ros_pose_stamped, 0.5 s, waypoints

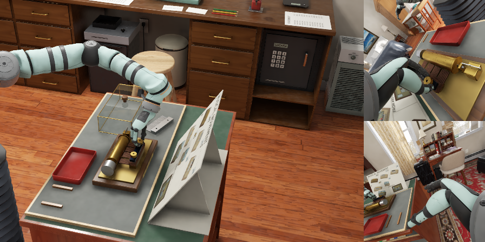R 412 -135 1013, -5 91 -41, 99 1 -11, 81, tips 13 -10 103, 18 89 104, 3 90 105. L 489 464 900, 0 0 -100, -7 100 0, 19, tips 12 -22 105, 18 -54 106, 4 -55 105. Base. Camera 1328 -485 1894, -46 67 -58, 81 59 4
right_pose: {position: {x: 0.4117, y: -0.1349, z: 1.0131}, orientation: {x: -0.611, y: -0.576, z: -0.348, w: 0.416}}
right_gripper: {position: 0.0806}
right_thumb: {thumb_x: 0.0126, thumb_y: -0.0103, thumb_z: 0.1033}
right_index: {index_x: 0.0178, index_y: 0.0890, index_z: 0.1043}
right_middle: {middle_x: 0.0034, middle_y: 0.0896, middle_z: 0.1053}
left_pose: {position: {x: 0.4895, y: 0.4637, z: 0.8997}, orientation: {x: -0.036, y: 0.999, z: -0.002, w: 0.002}}
left_gripper: {position: 0.0193}
left_thumb: {thumb_x: 0.0124, thumb_y: -0.0225, thumb_z: 0.1046}
left_index: {index_x: 0.0179, index_y: -0.0540, index_z: 0.1057}
left_middle: {middle_x: 0.0036, middle_y: -0.0547, middle_z: 0.1050}
base: {forward: 0.0000, left: 0.0000, turn_left: 0.000}

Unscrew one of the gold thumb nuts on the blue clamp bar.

right_pose: {position: {x: 0.4118, y: -0.1351, z: 1.0130}, orientation: {x: -0.611, y: -0.577, z: -0.348, w: 0.416}}
left_pose: {position: {x: 0.4897, y: 0.4629, z: 0.8995}, orientation: {x: -0.363, y: 0.932, z: 0.000, w: 0.001}}
left_gripper: {position: 0.0149}
left_thumb: {thumb_x: 0.0129, thumb_y: -0.0258, thumb_z: 0.1040}
left_index: {index_x: 0.0175, index_y: -0.0484, index_z: 0.1045}
left_middle: {middle_x: 0.0036, middle_y: -0.0517, middle_z: 0.1049}
